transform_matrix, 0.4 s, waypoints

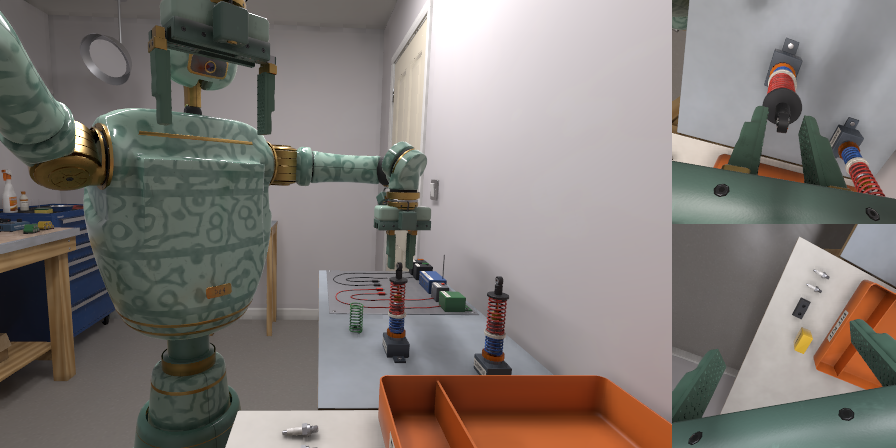R 451 -169 1304, 0 0 -100, 11 99 0, 110. L 434 263 1061, 1 0 -100, 63 78 1, 29. Base. Camera 856 -404 1242, -67 73 -13, 73 68 3
right matrix: -0.994 0.113 -0.002 0.451 0.113 0.994 0.000 -0.169 0.002 0.000 -1.000 1.304; gripper: 0.110
left matrix: -0.777 0.630 0.005 0.434 0.630 0.777 0.003 0.263 -0.002 0.006 -1.000 1.061; gripper: 0.029
base: 0.000 0.000 0.000

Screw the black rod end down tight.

right matrix: -0.994 0.114 -0.001 0.451 0.114 0.994 0.000 -0.169 0.001 0.000 -1.000 1.304
left matrix: -0.811 0.585 0.003 0.433 0.585 0.811 0.003 0.263 -0.001 0.004 -1.000 1.060; gripper: 0.000
